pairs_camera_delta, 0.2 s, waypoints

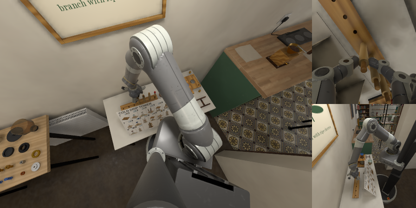R -164 -56 930, 0 36 93, 25 -90 35, 16, tips 0 -21 175, 30 118 162, 0 18 177, -30 114 166. Base. Head 17 69. Camera 996, 0 -36 -93

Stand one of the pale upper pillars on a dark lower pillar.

position x=+0 y=-4 z=-11 grip=-15 thumb thumb_x=+0 thumb_y=+13 thumb_z=-5 index index_x=+0 index_y=-8 index_z=+6 middle middle_x=+0 middle_y=-21 middle_z=-8 ring ring_x=+0 ring_y=-4 ring_z=+3 | base forward=+0 left=+0 turn_left=+0.0 | head pan=-0.1 tilt=+0.0
